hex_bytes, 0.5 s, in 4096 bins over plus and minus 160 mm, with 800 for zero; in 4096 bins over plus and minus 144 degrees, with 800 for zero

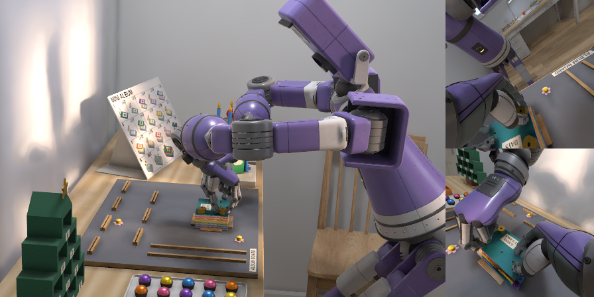R 30 686 1837, 9 94 -33, -96 0 -26, 14, tips 15 33 124, 23 61 125, 6 62 125, -10 41 66. L 40 685 1742, 0 100 2, -100 0 -3, 15, tips 16 -30 125, 24 -60 125, 6 -61 125, -10 -42 56. Base. Camera 763, 2 28 96, 100 -6 0

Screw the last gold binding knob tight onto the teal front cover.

800800800800800800D638008008008008008008127F58088008008007FE807803802800A4EFFC7EF7F78018008008008008008008007F47F4800800800
